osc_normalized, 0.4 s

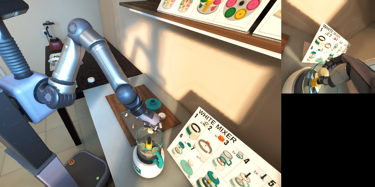R 161 -554 243, 1 0 -100, 17 -99 0, 20, tips 12 18 105, 21 50 106, 6 52 105, -8 36 47. Base. Camera -191 -677 726, 70 35 -62, 44 -90 -1

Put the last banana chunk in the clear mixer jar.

[-0.001, -0.003, -0.132, 0.000, 0.000, 0.000, 0.87, 0.000, 0.000, 0.000, 0.000, 0.000, 0.000, 0.000, 0.000, 0.000, 0.000, 0.000, 0.000, 0.000, 0.000, 0.000]
